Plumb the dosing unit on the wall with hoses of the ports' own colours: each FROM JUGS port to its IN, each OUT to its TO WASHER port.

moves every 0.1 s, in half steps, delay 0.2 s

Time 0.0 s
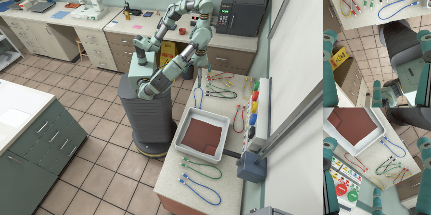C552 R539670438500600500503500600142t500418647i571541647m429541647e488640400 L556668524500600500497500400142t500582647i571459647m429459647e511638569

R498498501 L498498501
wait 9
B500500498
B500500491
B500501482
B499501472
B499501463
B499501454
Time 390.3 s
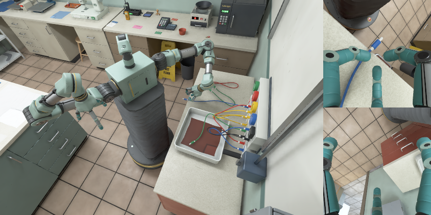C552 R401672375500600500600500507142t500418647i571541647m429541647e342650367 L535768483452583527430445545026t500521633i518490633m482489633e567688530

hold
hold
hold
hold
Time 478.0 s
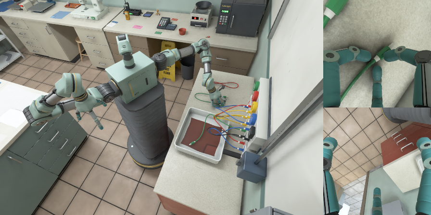C552 R401672375500600500600500507142t500418647i571541647m429541647e342650367 L597780466548582470570443456026t500521632i518490632m482490632e561693542

L499500502m505502500
L499504502499502498500i496503500m505503500
Lt500496500i496503500m505503500
L499504502t500501500i496502500m505503500
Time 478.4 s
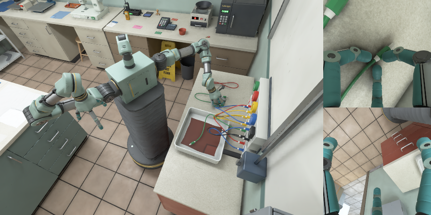C552 R401672375500600500600500507142t500418647i571541647m429541647e342650367 L597780466548582470570443456020t500517632i516491633m484491633e561693542

L499506504i496502500m505502500
Li495502500m505503500
L499506502i496502500m505502500
L499506502i495502500m505502499
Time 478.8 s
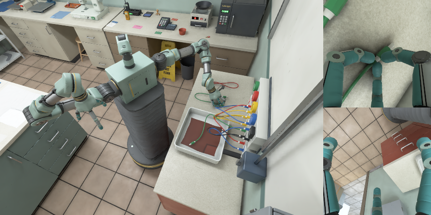C552 R400672375500600500600500507142t500418647i571541647m429541647e342650367 L597780466549581469569442456012t500517632i511494632m490495633e561693542

Li495502499m501499499
Li496501499
L499502502t500496499i495502496m507502496
L499496502t500496498i494502495m508503495
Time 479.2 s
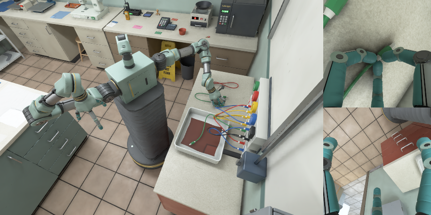C552 R400672375500600500600500507142t500418647i571541647m429541647e342650367 L597780466549581469569442456010t500519632i509496634m491497634e561693542

L499486502499498498500
L499474502494498492500i494502496
L499458502487500482500t500498500m507502496
L497446503480500469500t500498500i493502496m508502496
